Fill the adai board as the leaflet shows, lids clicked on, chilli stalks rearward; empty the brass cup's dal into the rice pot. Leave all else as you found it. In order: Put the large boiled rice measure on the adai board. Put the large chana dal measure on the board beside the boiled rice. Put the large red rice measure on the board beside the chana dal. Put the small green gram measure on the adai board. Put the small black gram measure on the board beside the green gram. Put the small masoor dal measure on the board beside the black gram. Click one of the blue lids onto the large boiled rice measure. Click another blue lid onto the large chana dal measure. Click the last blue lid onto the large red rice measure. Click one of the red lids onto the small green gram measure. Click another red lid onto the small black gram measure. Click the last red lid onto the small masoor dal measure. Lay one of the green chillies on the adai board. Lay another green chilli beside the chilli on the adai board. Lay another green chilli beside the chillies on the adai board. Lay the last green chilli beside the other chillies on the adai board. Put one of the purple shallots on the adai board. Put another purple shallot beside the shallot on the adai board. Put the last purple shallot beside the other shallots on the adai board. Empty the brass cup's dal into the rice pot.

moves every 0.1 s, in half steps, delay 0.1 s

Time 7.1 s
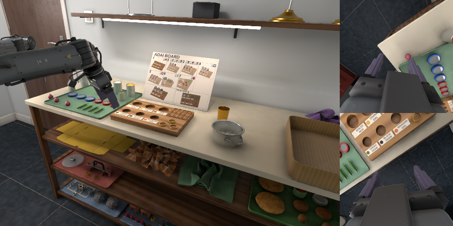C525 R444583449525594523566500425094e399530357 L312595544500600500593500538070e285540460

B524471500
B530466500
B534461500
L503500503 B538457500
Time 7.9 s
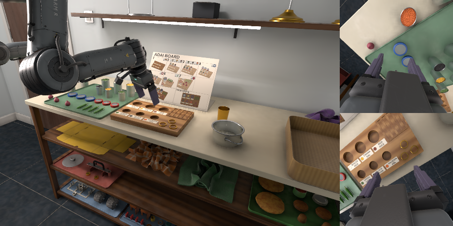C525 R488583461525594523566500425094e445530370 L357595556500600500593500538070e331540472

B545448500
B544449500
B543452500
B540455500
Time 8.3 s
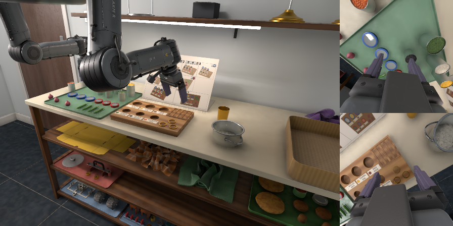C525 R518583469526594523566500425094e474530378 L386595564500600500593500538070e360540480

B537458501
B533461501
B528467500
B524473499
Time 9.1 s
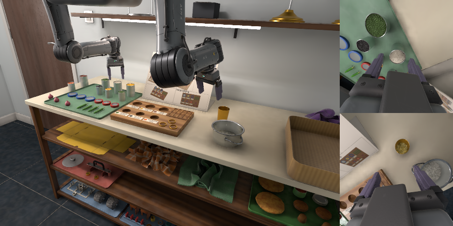C525 R552583479526594523566500425094e504531387 L421595573500600500593500538070e391540489

hold
hold
hold
hold
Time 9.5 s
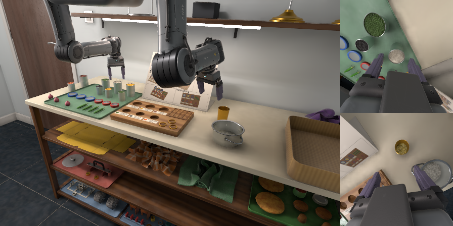C525 R551583479525594523566500425094e504530387 L420595573500600500593500538070e391540489

hold
L500520498
L501542496
L503554497
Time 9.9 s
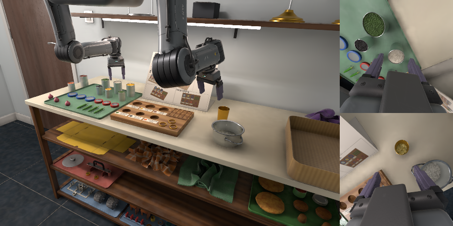C525 R551583479525594523566500425094e504530386 L420598573500600500593500538070e392540488

L502554498500500500460
L500540500500500500460
L500522502502500500460
L500508500502500500460
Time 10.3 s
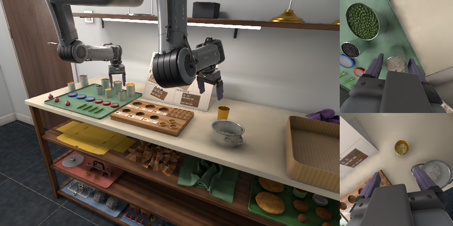C525 R552583479525594523566500425094e504530386 L420608573500600499593500538059e395540488

L500502500500500500460
L500502500500500500490
L500502498500500500490
L500502498500500500490
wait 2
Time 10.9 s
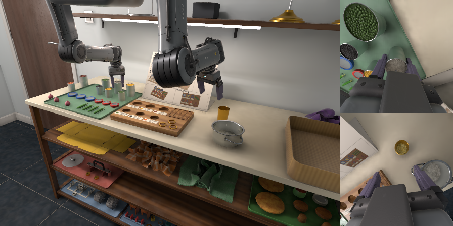C525 R552583479525594523566500425094e504530386 L420609573500600500593500538051e395540488

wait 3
L500478498
L503450497
L508420490
L521404472
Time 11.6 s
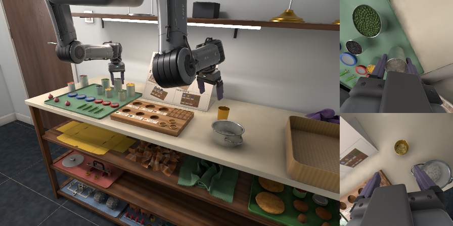C525 R552583479525594523566500425094e504531387 L421599572500600501593500538051e391540487

L542420440
L563448412
L573476395
L576494392
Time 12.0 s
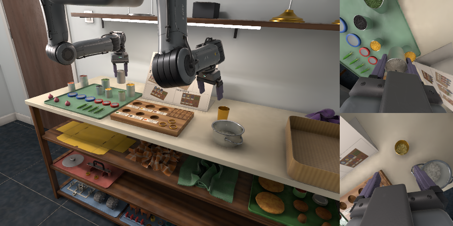C525 R552583479525594523566500425094e504531387 L433586554500600501593500538051e382540482

L577506394
L577512394
L577520394
L572530399
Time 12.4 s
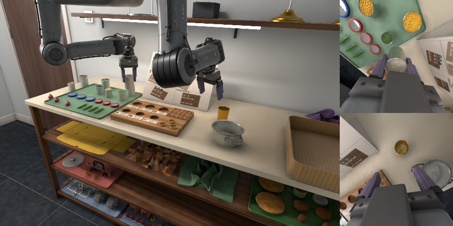C525 R552583479525594523566500425094e504531387 L450589531500600500593500538051e378539480

L557542421
L539550445
L521540472
L506526491
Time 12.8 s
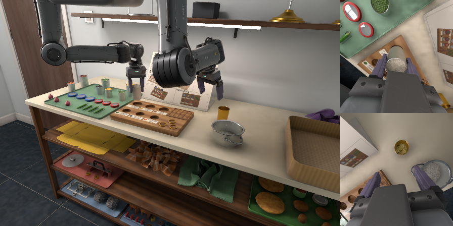C525 R552583479525594523566500425094e504530386 L459598518500600500593500538051e380540478

L502514500
hold
L500502500
hold
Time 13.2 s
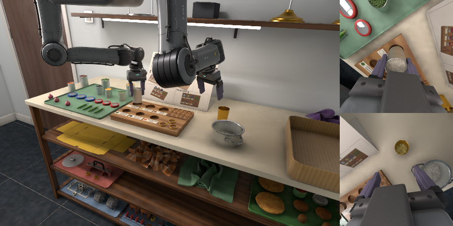C525 R552583479525594523566500425094e504530386 L459600518500600500593500538051e381540477

hold
hold
L500500500
L500506500
L500510500
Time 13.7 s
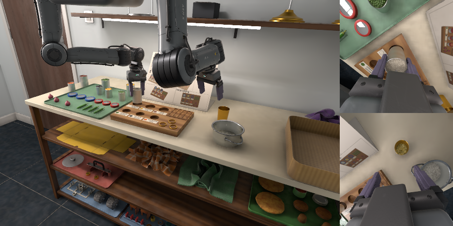C525 R552583479525594523566500425094e504530386 L459601518500600500593500538051e381540477

L500510498
L500510500
L500510500
L500510500
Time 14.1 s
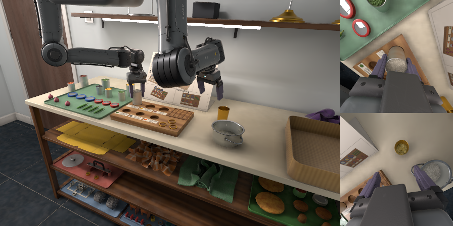C525 R552583479525594523566500425094e504530386 L459604518500600500593500538051e382540475

L500510500
L500510500
L500510500
L500510500
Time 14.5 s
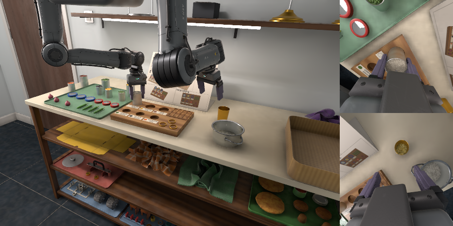C525 R552583479525594523566500425094e504530386 L459606518500600500593500538051e383540474

L500508500
hold
hold
E505500
E525500
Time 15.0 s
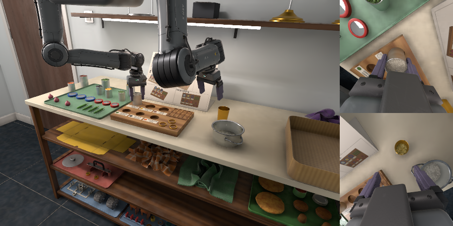C525 R552583479525594523566500425094e504530386 L459607518500600500593500538051e383540474

E556500
E589500
E616500
E629500
